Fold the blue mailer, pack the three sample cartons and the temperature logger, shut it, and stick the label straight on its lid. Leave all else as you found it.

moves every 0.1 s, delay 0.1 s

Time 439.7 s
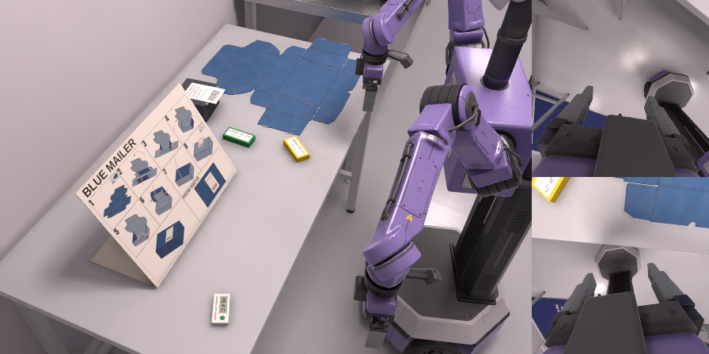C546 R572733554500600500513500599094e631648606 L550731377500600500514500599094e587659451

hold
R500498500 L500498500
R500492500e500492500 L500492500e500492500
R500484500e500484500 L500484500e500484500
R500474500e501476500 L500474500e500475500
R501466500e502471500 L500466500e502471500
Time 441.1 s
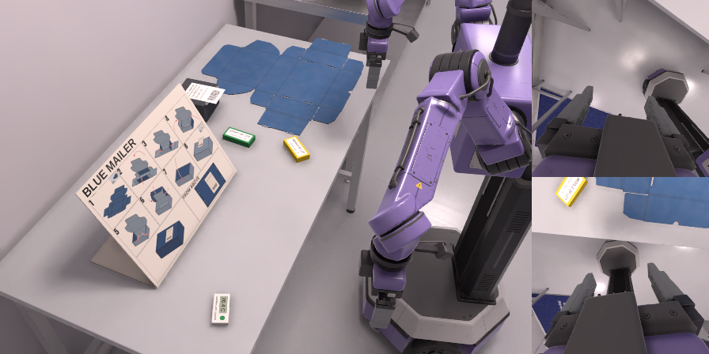C546 R572711554500600500513500599094e632627606 L550709377500600500514500599094e587638451

R500476500e498470500 L500476500e498471500
R500483500e498477500 L500483500e498478500
hold
hold
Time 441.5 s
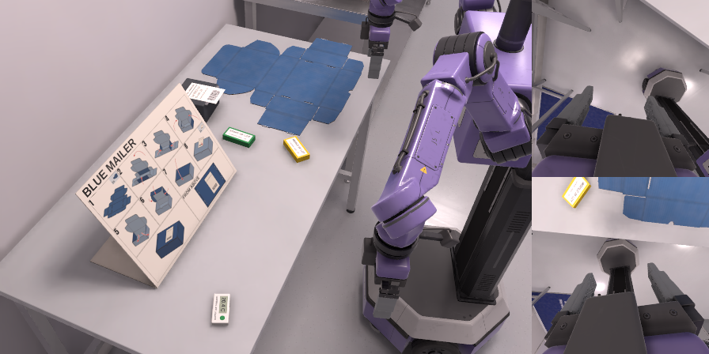C546 R572704554500600500513500599094e631620606 L550703377500600500514500599094e587631451

hold
hold
B499500500
B491500500
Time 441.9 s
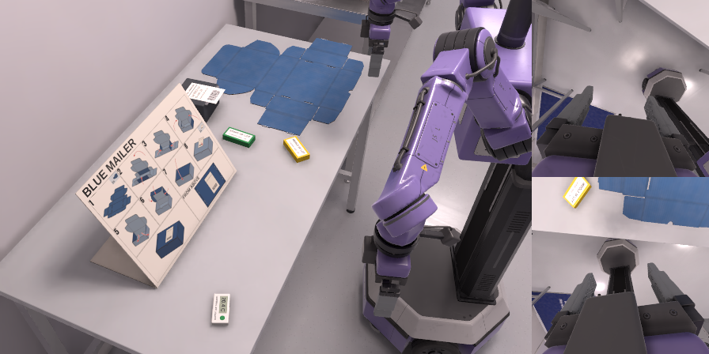C546 R572703554500600500513500599094e631619606 L550702377500600500514500599094e587630451

L500499500 B478500500
R503499500 B462500501
B450500501
B441500501
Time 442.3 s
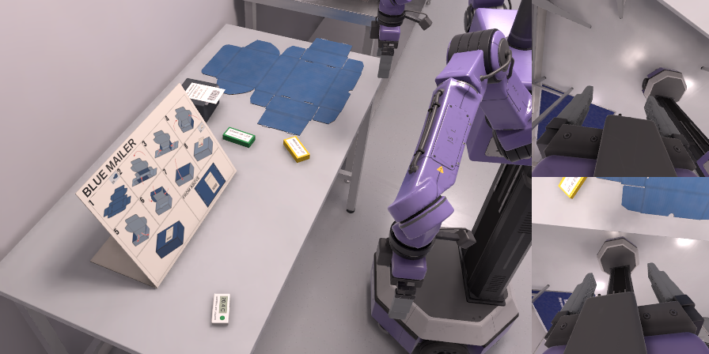C546 R584704552500600500513500599094e644619604 L562702376501600500513500599094e600630449

B436500501
B436500501
B440500501
B449500501
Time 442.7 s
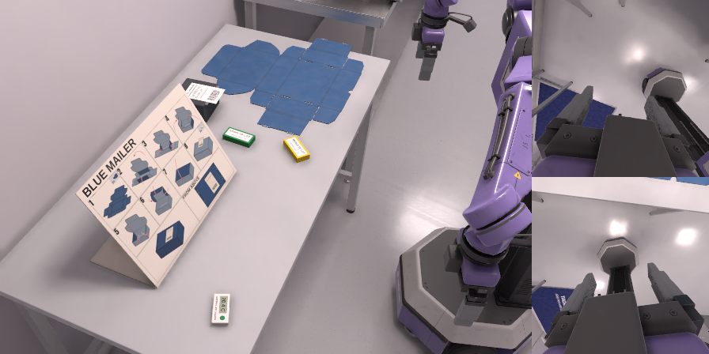C546 R610703549500600500513500599094e669619601 L588702372500600500513500599094e625630445

B460500501
B475500500
B490500498
B499500491
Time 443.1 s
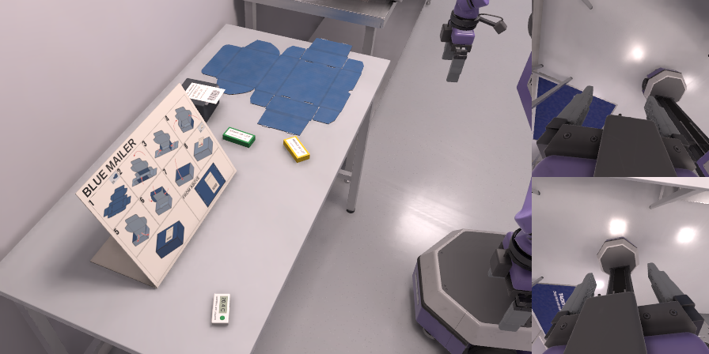C546 R623703547499600500513500599094e680619599 L601701370499600500513500599094e637630444

B501500478
L498500501 B500500462
R503499502 L501498502 B500500448
B500500437
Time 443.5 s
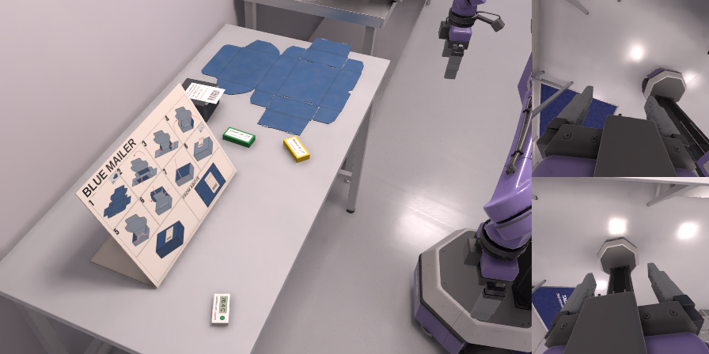C546 R624703554500600500522500598094e688619601 L587702380500600500522500598094e630630450

B500500429
B500500423
L498500501 B501500420
B501500420
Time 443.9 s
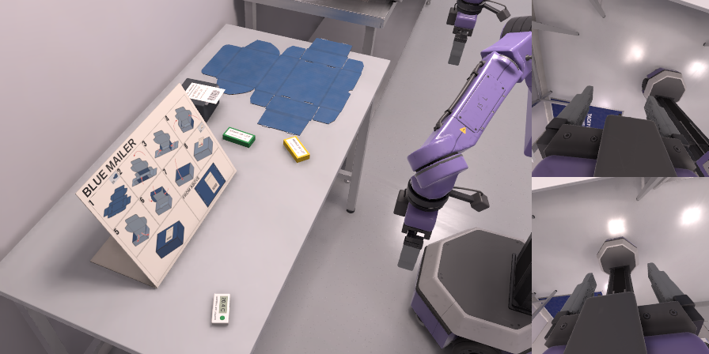C546 R634703571500600500542500591094e706619603 L560702409500600500542500591094e618630468

B500500424
B499500431
L501500499 B500500440
B500500452
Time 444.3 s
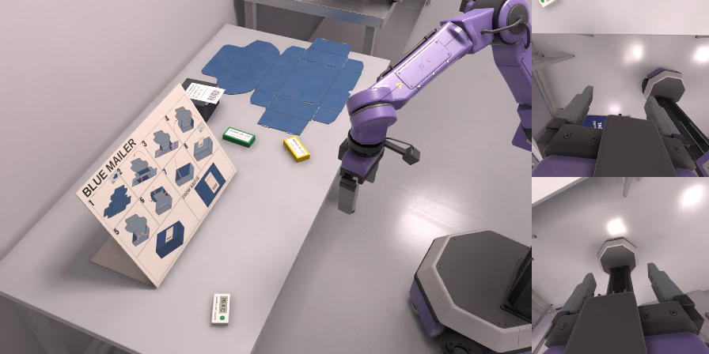C546 R647703584500600500559500581094e723619601 L542702440500600500559500581094e610630486

B500500465
L500500498 B500500480
L501500498 B503500493
R499500499 L501500497 B512500500
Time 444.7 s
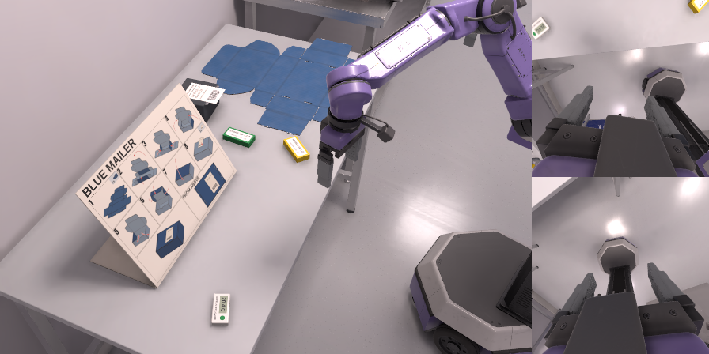C546 R652703588500600500564500577094e729619600 L537702451500600500565500576094e608630492

B526500501
B541500500
B552500500
B560500499
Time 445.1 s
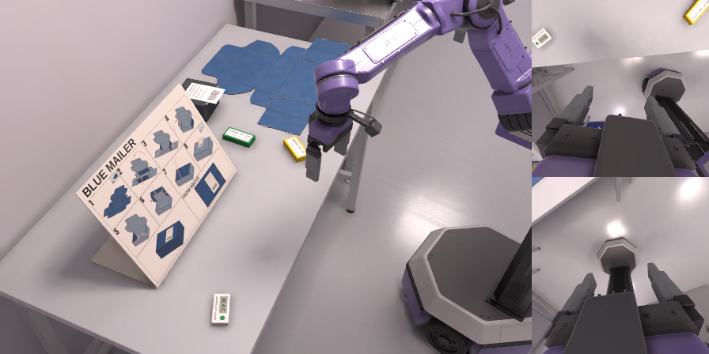C546 R640703597500600500564500577094e718619609 L527702459500600500564500576094e597630501

B565500499
B565500499
B561500499
B553500499
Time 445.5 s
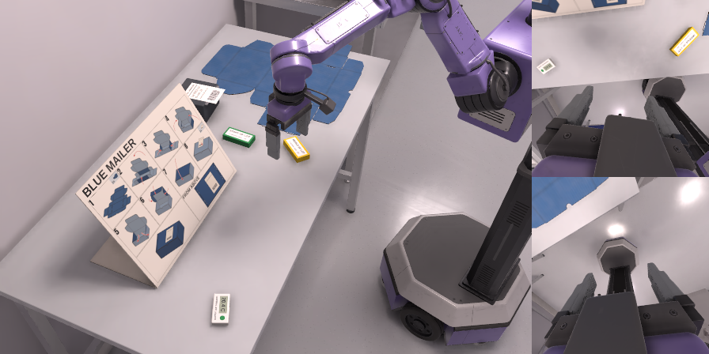C546 R620703614500600500564500577094e698619626 L506702477500600500565500576094e578630518

B543500499
B529500500
B514500501
B503500508
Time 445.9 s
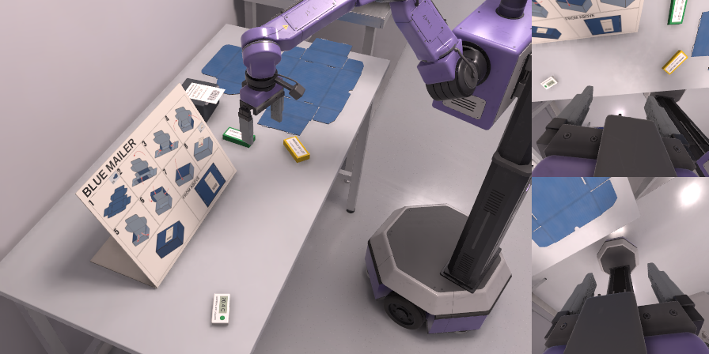C546 R610704623500600500564500576094e689619633 L496702486501600500565500576094e568630526

B499500521
L502499497 B499500539
R498500499 L500501498 B500500554
B500500565
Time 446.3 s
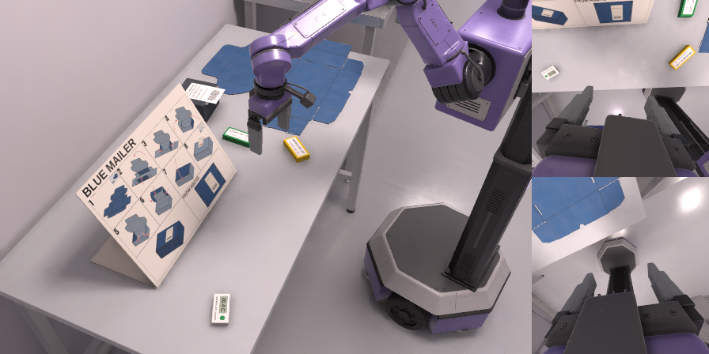C546 R605703617500600500557500582094e681619636 L504702470500600500557500582094e570630518

L500501498 B500500572
B500500576
B500500575
B500500569
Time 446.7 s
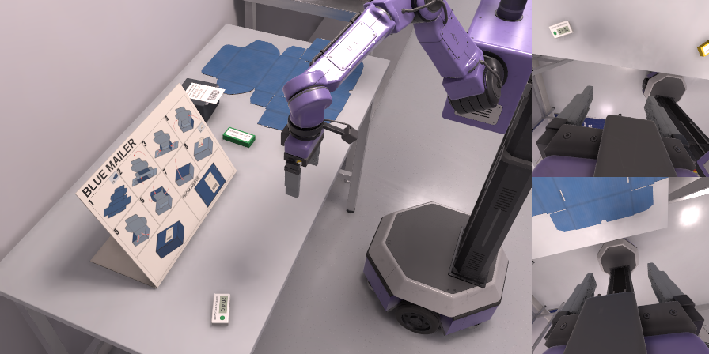C546 R592703602500600500539500592094e662619637 L524702438500600500539500592094e579630499

B500500558
B500500544
B500500528
L500499502 B500500512
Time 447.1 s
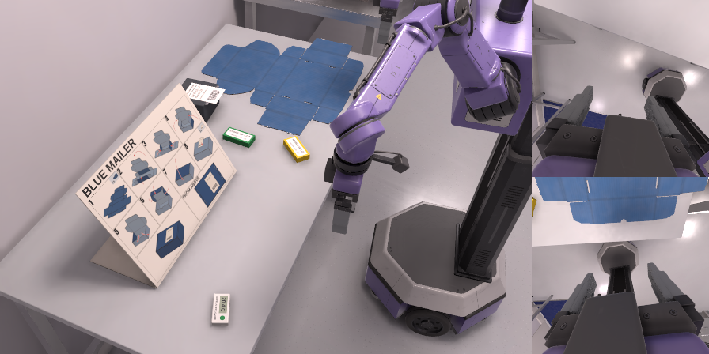C546 R585703592500600500526500596094e651619636 L540702420500600500527500596094e587630488

R501500502 L499499503
hold
hold
hold
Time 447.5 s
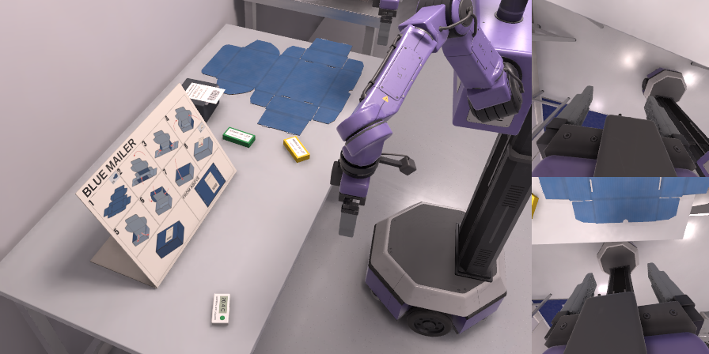C546 R585703592500600500526500597094e651619636 L540702420500600500526500596094e587630488

hold
hold
hold
L497507521501504500476
L493515541502509501500
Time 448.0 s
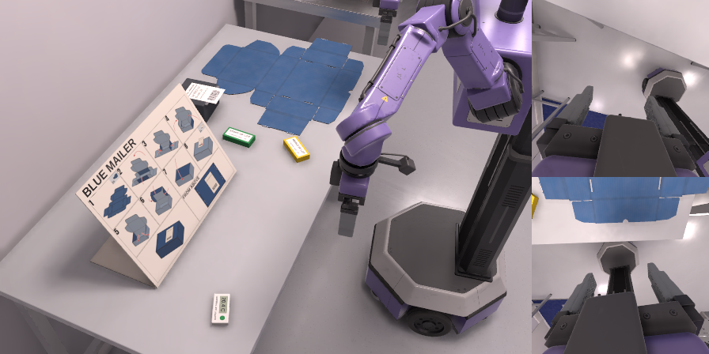C546 R585703592500600500526500597094e651619636 L540702420500600500526500596093e587630488

L490522559503513502500
L489525567503515502500e507495539
L490525570503515502500e507497539
L490526570503515502500e507499538
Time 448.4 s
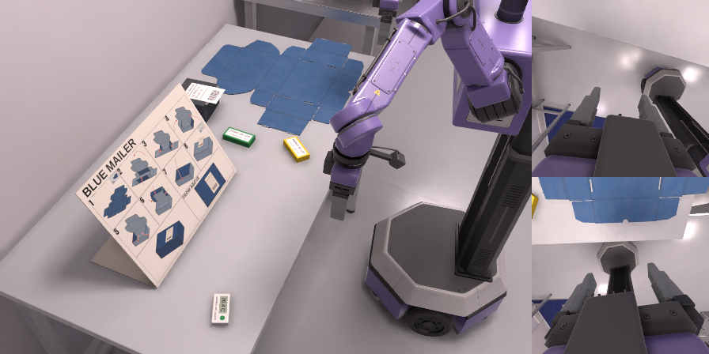C546 R585703592500600500526500597094e651619636 L537708436498600503538498592070e589628499

L490526570503515502500e508499535
L489526570503515502500e508500532
L489526570503515502500e508501530
L489526570503515502500e507502528
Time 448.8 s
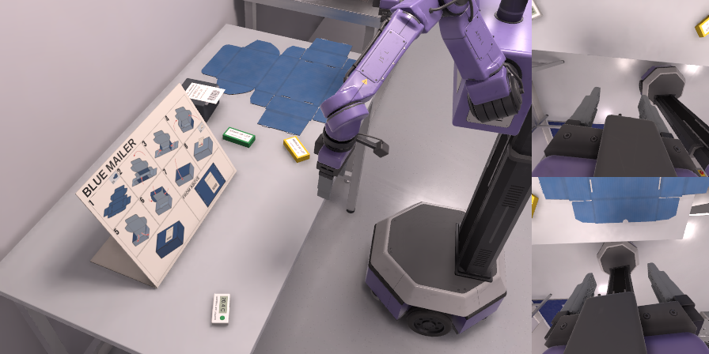C546 R585703592500600500526500597094e651619636 L534716457497600505552497585070e591628509

L490526570504515503500e507503527
L490526570504515503500e506503524
L490527570504515503500e507501515
L489526570503515503500e506500510
